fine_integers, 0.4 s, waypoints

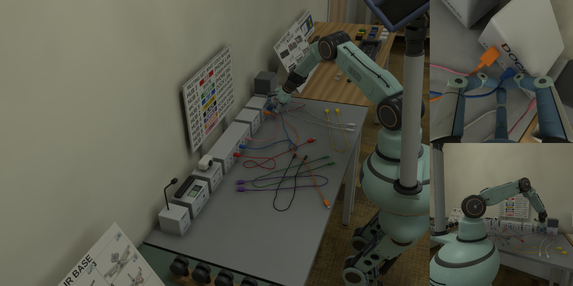R 596 -399 845, 52 -7 -85, 27 -93 25, 10, tips 0 -14 133, 10 6 131, -11 7 132. Base. Camera -65 1486 1977, 40 -73 -55, -90 -42 -9
59610,-39870,84483,28279,4945,7708,988,0,-1414,13255,1016,579,13073,-1113,669,13248,0,0,0

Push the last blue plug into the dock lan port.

59645,-39870,84475,28280,4941,7702,2422,0,-2095,13249,2036,1165,13336,-1808,984,13250,-3,3,0
